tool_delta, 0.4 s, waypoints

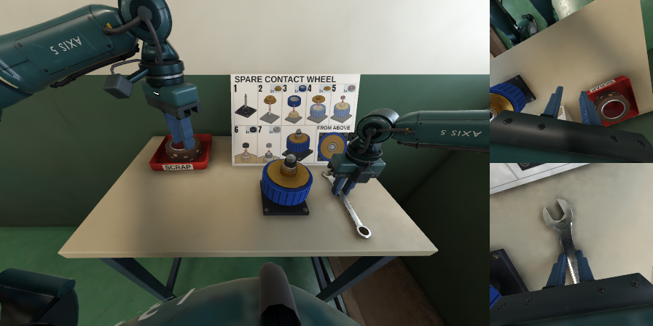R 282 371 317, 0 100 0, 100 0 -1, 20. L -140 197 314, -1 100 -1, -79 0 61, 32. Base. Head 8 40. Camera 384, 0 64 77, 100 0 0

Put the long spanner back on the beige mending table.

R500500500500500500520 L500500500
